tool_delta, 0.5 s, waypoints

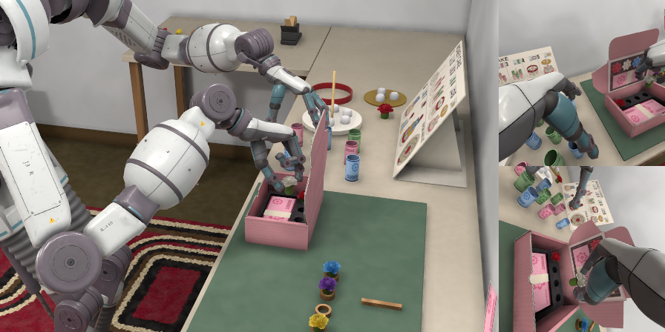R 76 754 1247, 35 87 -35, 84 -12 53, 18, tips 22 31 153, 23 85 154, 9 54 89. L 106 751 1506, 1 91 -42, -94 15 31, 119, tips 21 14 152, 30 -130 154, 6 -130 154. Base. Camera 900, -1 50 87, 100 2 0

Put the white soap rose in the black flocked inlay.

R541541533495501493498t499501500i500499500m500500500 L500500500500500500500t500500500i500500500m500500500 B500500500
